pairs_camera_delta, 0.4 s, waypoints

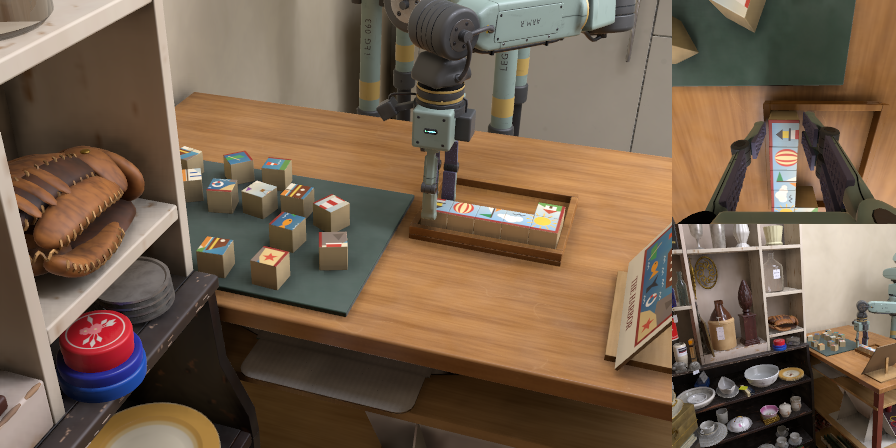R 140 -38 1220, 1 86 51, 35 -48 80, 46. Base. Camera 657, -1 -86 -52

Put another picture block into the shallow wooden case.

position x=-15 y=-20 z=-13 rotation rx=+0.0 ry=-2.2 rz=-1.3 | base forward=+0 left=+0 turn_left=+0.0
